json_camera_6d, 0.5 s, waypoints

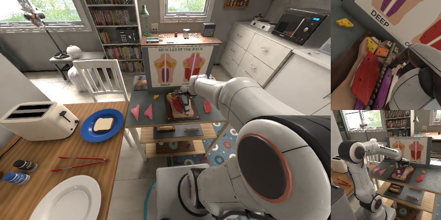R 135 -40 772, 7 66 75, -8 -75 66, 94, tips 21 -11 176, 22 145 177, 9 63 91, -14 60 82, -31 59 74. Base. Camera 1392, 0 -66 -75
{"arm": {"position": [0.135, -0.040, 0.772], "rotation": [-0.994, 0.107, 0.002, -0.079, -0.747, 0.660], "gripper": 0.094, "thumb": [0.021, -0.011, 0.176], "index": [0.022, 0.145, 0.177], "middle": [0.009, 0.063, 0.091], "ring": [-0.014, 0.060, 0.082], "little": [-0.031, 0.059, 0.074]}, "base": [0.000, 0.000, 0.000]}

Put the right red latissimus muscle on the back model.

{"arm": {"position": [0.151, -0.055, 0.758], "rotation": [-0.995, 0.097, 0.001, -0.072, -0.748, 0.659], "gripper": 0.100, "thumb": [0.021, -0.016, 0.175], "index": [0.022, 0.151, 0.176], "middle": [0.009, 0.062, 0.095], "ring": [-0.014, 0.059, 0.084], "little": [-0.031, 0.058, 0.076]}, "base": [0.000, 0.000, 0.000]}
